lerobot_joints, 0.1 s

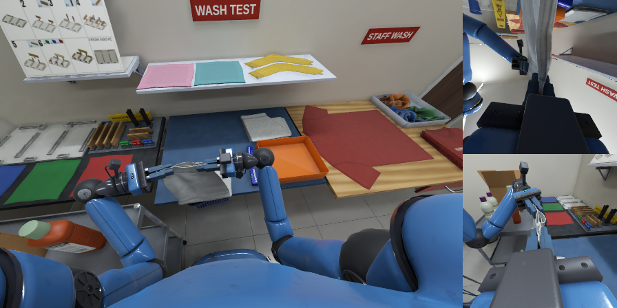R joints -11 6 126 75 -85 -57, 419 69 1080, 4 99 -13, 99 -2 16, 8. L joints 33 3 130 93 -105 123, 417 178 1079, 33 -93 -14, 94 31 15, 10. Torso joints 621. Base. Head -6 52. Camera 105 -8 1540, 61 -7 -79, -11 -99 0
{"right_j1.pos": -11.0, "right_j2.pos": 5.7, "right_j3.pos": 125.7, "right_j4.pos": 75.3, "right_j5.pos": -85.1, "right_j6.pos": -56.6, "right_grip.pos": 9, "left_j1.pos": 33.0, "left_j2.pos": 2.8, "left_j3.pos": 129.6, "left_j4.pos": 93.1, "left_j5.pos": -105.5, "left_j6.pos": 122.9, "left_grip.pos": 11, "t1.pos": 620.9, "forward.pos": 0.0, "left.pos": 0.0, "turn_left.pos": 0.0, "pan.pos": -6.1, "tilt.pos": 51.9}

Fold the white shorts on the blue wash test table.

{"right_j1.pos": -11.0, "right_j2.pos": 7.3, "right_j3.pos": 126.5, "right_j4.pos": 74.9, "right_j5.pos": -86.1, "right_j6.pos": -61.2, "right_grip.pos": 6, "left_j1.pos": 33.0, "left_j2.pos": 4.1, "left_j3.pos": 130.7, "left_j4.pos": 93.4, "left_j5.pos": -105.1, "left_j6.pos": 118.6, "left_grip.pos": 6, "t1.pos": 621.0, "forward.pos": -0.1, "left.pos": -0.1, "turn_left.pos": 0.0, "pan.pos": -6.0, "tilt.pos": 52.0}
